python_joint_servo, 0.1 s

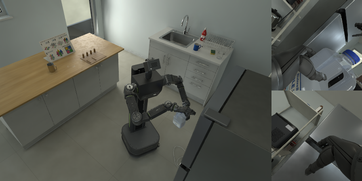R joints 76 15 -76 109 -5 -54 76, 550 151 1135, 68 50 -53, 43 32 85, 80, tips 13 -7 104, 17 85 105, 3 86 105, -10 87 103, -24 86 87. L joints -41 53 6 108 0 35 132, 369 284 858, 28 -96 0, -96 -28 0, 62, tips 13 -2 105, 17 -76 106, 2 -76 105, -12 -77 102, -23 -76 91. Torso joints 688. Base. Camera 1249 -734 2287, -67 34 -66, 42 90 4
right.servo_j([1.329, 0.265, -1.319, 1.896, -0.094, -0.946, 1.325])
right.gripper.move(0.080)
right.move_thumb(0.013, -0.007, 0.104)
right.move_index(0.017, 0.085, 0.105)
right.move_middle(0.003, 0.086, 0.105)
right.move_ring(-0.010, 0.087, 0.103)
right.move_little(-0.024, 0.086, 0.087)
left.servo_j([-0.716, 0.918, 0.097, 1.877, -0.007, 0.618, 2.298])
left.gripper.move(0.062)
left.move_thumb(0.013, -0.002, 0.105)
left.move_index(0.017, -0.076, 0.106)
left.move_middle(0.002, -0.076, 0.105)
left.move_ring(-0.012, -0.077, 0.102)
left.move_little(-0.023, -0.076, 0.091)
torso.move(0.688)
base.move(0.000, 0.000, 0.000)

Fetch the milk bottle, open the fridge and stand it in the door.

right.servo_j([1.352, 0.195, -1.315, 1.651, -0.103, -0.778, 1.339])
right.gripper.move(0.079)
right.move_thumb(0.013, -0.007, 0.105)
right.move_index(0.017, 0.085, 0.106)
left.servo_j([-0.687, 0.908, 0.063, 1.861, -0.015, 0.613, 2.292])
left.gripper.move(0.046)
left.move_thumb(0.020, -0.044, 0.096)
left.move_index(0.017, -0.057, 0.105)
left.move_middle(0.003, -0.064, 0.104)
left.move_ring(-0.012, -0.071, 0.103)
left.move_little(-0.024, -0.073, 0.092)
